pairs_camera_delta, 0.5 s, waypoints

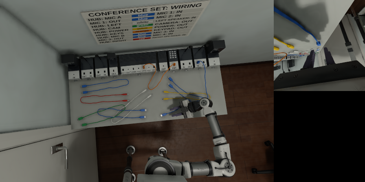R 239 143 1260, -79 30 53, 29 95 -12, 31. Base. Camera 1319, 0 -13 -99

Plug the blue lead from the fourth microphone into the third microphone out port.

position x=-36 y=+11 z=+10 rotation rx=+0.0 ry=+0.4 rz=-0.9 | base forward=+0 left=+0 turn_left=+0.0
